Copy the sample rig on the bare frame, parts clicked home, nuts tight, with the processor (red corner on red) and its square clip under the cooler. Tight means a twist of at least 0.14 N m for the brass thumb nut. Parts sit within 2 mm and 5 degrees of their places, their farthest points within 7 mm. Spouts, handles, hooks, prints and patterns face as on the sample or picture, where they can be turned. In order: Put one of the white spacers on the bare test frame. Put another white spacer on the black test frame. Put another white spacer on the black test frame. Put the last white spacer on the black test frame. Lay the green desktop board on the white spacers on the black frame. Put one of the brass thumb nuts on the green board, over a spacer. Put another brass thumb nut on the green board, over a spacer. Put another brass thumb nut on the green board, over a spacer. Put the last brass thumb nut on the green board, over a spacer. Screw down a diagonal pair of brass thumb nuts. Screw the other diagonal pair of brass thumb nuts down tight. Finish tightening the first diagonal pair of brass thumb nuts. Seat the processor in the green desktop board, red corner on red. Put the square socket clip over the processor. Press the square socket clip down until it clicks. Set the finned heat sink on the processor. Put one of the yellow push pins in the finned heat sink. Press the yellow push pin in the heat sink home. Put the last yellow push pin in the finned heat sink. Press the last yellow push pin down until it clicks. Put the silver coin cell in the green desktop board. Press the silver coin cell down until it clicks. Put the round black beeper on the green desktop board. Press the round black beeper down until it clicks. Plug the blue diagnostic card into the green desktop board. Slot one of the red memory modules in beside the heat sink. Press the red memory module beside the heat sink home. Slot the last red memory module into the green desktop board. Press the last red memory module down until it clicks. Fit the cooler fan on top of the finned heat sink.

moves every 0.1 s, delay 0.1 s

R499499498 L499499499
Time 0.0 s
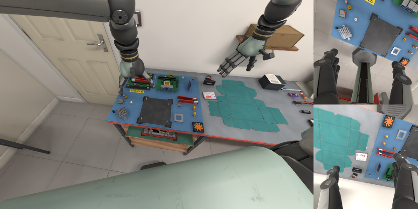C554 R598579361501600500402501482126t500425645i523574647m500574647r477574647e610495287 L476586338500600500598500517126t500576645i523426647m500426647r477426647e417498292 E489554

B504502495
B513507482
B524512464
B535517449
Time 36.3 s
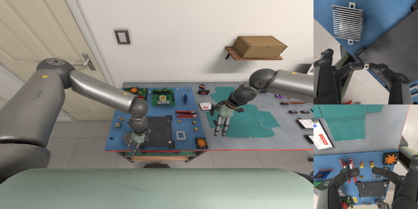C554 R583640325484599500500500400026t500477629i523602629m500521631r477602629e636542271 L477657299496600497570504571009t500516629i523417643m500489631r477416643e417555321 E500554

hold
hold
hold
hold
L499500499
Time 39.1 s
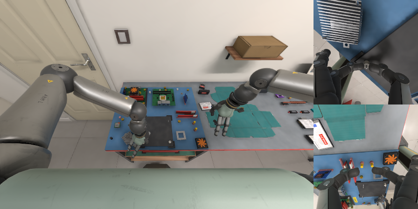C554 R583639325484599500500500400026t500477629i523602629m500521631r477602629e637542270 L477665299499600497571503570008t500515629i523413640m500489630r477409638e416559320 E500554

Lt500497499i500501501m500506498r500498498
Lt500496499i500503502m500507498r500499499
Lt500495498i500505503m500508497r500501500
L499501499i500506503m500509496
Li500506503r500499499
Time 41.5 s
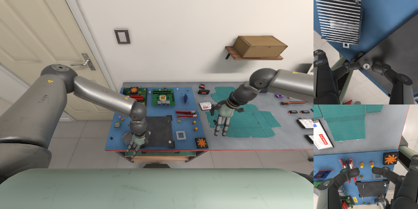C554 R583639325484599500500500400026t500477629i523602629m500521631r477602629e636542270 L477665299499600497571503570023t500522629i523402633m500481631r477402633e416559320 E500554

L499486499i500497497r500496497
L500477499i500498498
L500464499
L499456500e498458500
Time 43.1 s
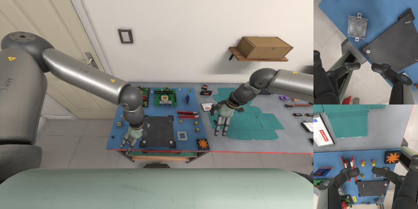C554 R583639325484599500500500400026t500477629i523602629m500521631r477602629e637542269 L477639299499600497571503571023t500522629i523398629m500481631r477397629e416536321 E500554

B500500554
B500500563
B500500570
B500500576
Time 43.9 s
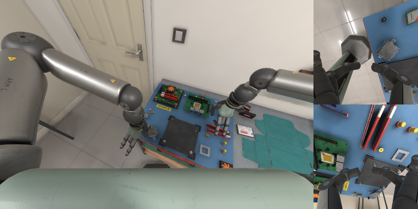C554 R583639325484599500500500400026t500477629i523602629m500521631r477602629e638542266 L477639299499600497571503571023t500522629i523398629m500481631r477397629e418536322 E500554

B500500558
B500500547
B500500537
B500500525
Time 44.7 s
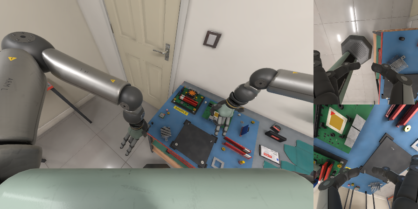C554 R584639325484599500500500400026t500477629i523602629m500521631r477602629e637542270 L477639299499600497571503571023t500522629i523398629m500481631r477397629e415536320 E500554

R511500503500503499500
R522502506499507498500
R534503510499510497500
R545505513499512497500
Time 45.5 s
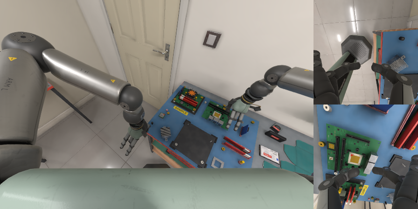C554 R615644335490600500472497404027t500477629i523602629m500522631r477602629e637544268 L477639299499600497571503571023t500522629i523398629m500481631r477397629e415537320 E500554

R558507518497517495500
R558507518497517496500
R555508517498515497500
R546514514498512497500
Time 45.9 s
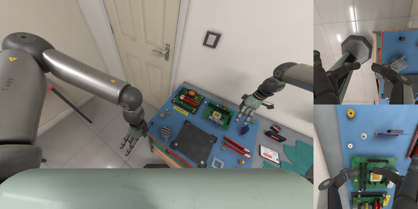C554 R640647342495600497449495414027t500477629i523602629m500522631r477602629e634545276 L477640299499600497571503571023t500522629i523398629m500481631r477397629e415537320 E500554

R535522510499508497500
R518526505500504498500
R506525501e491524512
R500519499
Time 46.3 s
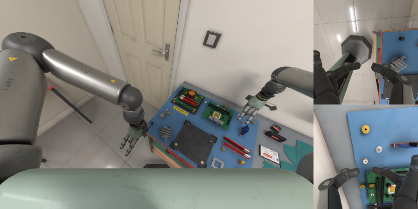C554 R653657346497600495440495420027t500477629i523602629m500522631r477602629e627551287 L477639298499600497571503571023t500522629i523398629m500481631r477397629e415537319 E500554

R499512498
hold
R498500499
hold
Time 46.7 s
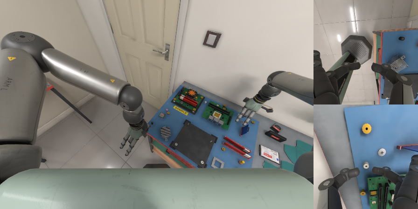C554 R653662346498600496440495420027t500477629i523602629m500522631r477602629e626556288 L477639299499600497571503571023t500522629i523398629m500481631r477397629e414536319 E500554

hold
hold
R497503499
R494508498
R494513498
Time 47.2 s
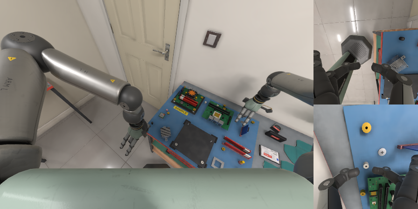C554 R653663346498600496440495420027t500477629i523602629m500522631r477602629e626556288 L477639299499600497571503571023t500522629i523398629m500481631r477397629e415536319 E500554

R497516498
R498513499
R499509499
R499504499
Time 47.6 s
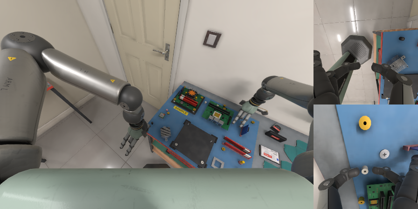C554 R652669346498600496440495420027t500477629i523602629m500522631r477602629e625560289 L477639299499600497571503571023t500522629i523398629m500481631r477397629e415536319 E500554

Rt500499500
Rt500499501
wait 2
Rt500499502
hold
Rt500498502
R499497498
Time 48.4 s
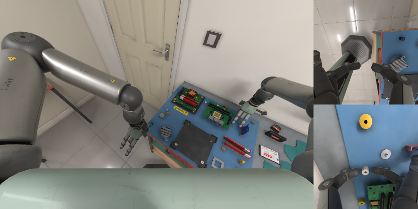C554 R652669346498600496440496420026t500478628i523602629m500522631r477602629e625560290 L477639299499600497571503571023t500522629i523398629m500481631r477397629e415536320 E500554

R499495498t500498502
hold
Rt500500499
Rt500501499
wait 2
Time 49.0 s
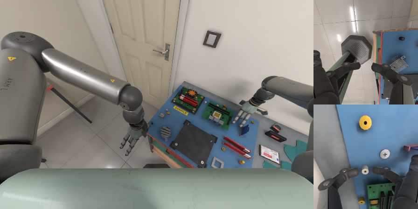C554 R652669346498600496440495420028t500476629i523602629m500522631r477602629e625560289 L477639299499600497571503571023t500522629i523398629m500481631r477397629e415536319 E500554

hold
Rt500504500m500496500
Rt500505500m500495500
Rm500495500
Rt500504500m500495500
Rm500495500
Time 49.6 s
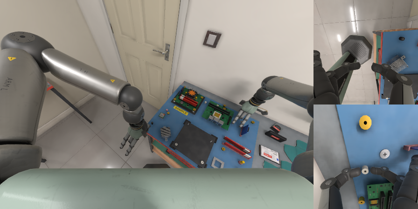C554 R652669346498600496440495420019t500481629i523602629m500517631r477602629e625560289 L477639299499600497571503571023t500522629i523398629m500481631r477397629e415536319 E500554

Rt500503500m500495500
Rt500503500m500495500
Rt500504500m500495500
Rt500500499m500499499
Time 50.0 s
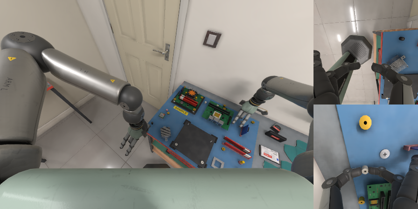C554 R652669346498600496440495420011t500483630i523602629m500512631r477602629e625560289 L477639299499600497571503571023t500522629i523398629m500481631r477397629e415536319 E500554

Rt500501498i500498502m500496497r500498502
Rt500503497i500494505m500493496r500494505
Rt500504497m500492496
R499495499t500505497i500494505r500494505
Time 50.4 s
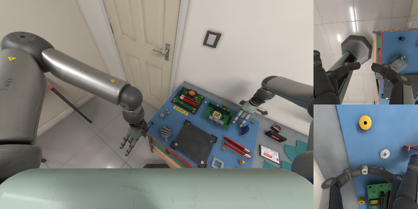C554 R652669346498600496440495420010t500483629i523599632m500511630r477599632e625560289 L477639299499600497571503571023t500522629i523398629m500481631r477397629e415536319 E500554

R499489498t500505498i500494505m500493497r500494505
R499482498i500493505r500494505
R499478499i500493505r500493505
R499476499
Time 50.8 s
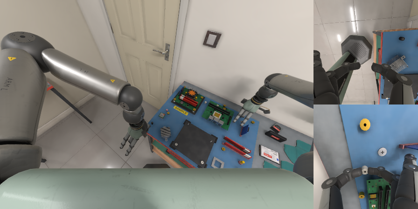C554 R652664346498600496440495420009t500484628i523592638m500511630r477593637e626557288 L477639299499600497571503571023t500522629i523398629m500481631r477397629e415536319 E500554

R498475499i500495503m500492496
R496477497r500498501
R494478494500499500500r500498501
R485482488500493500500i500497502r500497501
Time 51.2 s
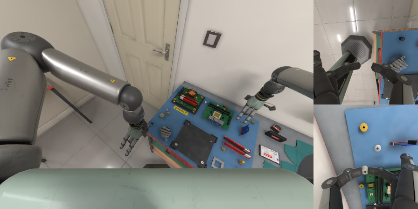C554 R651654345498600496440496420009t500484628i523586641m500511630r477588641e629552285 L477639299499600497571503571023t500522629i523398629m500481631r477397629e415536319 E500554

R475486481500484500500i500497502r500497502
R463492472499475500500r500496502
R453496465499468500500i500499500r500495502
R448499461500464500500i500501499r500498501
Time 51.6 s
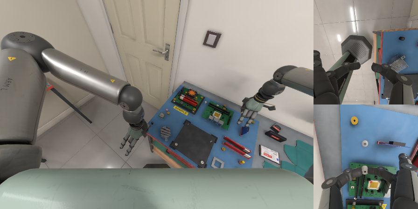C554 R639650337499600495465495407009t500484629i523584643m500511630r477584643e635548275 L477639299499600497571503571023t500522629i523398629m500481631r477397629e414536319 E500554

R444499459500462500500i500500499r500497501e510497475
R444499459499462500500i500498501r500496502
R444499460499462501500i500496502r500497501
R444500459499462501500i500495502r500497501
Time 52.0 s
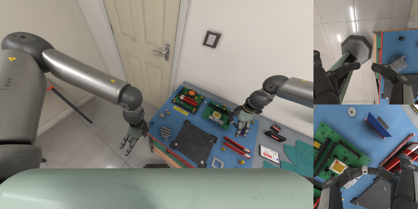C554 R615650320503600495520495402009t500484629i523583643m500511630r477580644e639548264 L477639299499600497571503571023t500522629i523398629m500481631r477397629e415537320 E500554

R443500458499462500500
R447500461499464500500
R452501465499468501500e494499516
R463509472499476501500e493501519
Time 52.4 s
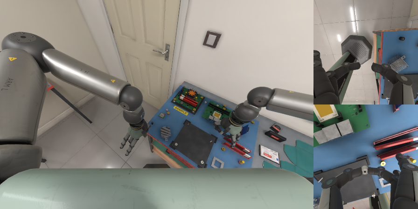C554 R592650304505600496569494427009t500484629i523578645m500511630r477577645e640549264 L477639299499600497571503571023t500522629i523398629m500481631r477397629e415537320 E500554

R477519483500488500500e492504520
R489521492500496500500
R496516497
R499508498
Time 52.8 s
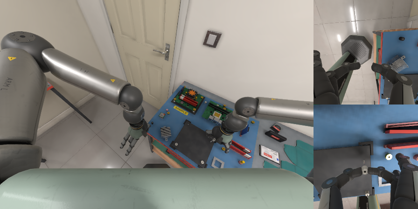C554 R584657298506600497580494440009t500484629i523578645m500511630r477577645e637550271 L477639299499600497571503571023t500522629i523398629m500481631r477397629e415536320 E500554

hold
R499499499
hold
hold
